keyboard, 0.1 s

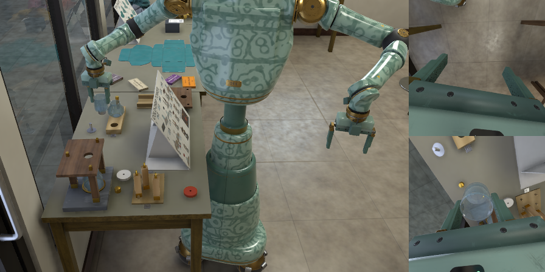R -408 793 1363, 0 100 1, 99 0 -13, 55. L 504 759 1028, 0 100 0, 98 0 -20, 110. Base. Camera 1051, 2 58 82, 100 -3 0

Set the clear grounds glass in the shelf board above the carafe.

R> a1 r10 s21 x10
